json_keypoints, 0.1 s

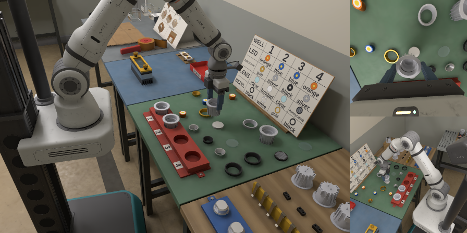R 575 14 107, 1 0 -100, 18 -98 0, 66. Base. Camera 208 -900 727, 18 80 -58, 98 -22 1
{"arm": {"points": [574.3, 13.8, 227.2, 567.5, 56.5, 107.3, 583.1, -27.9, 107.1]}, "base": [0.0, 0.0, 0.000]}

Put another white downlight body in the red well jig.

{"arm": {"points": [526.4, -17.3, 235.9, 519.6, 22.2, 115.9, 534.2, -56.5, 115.9]}}
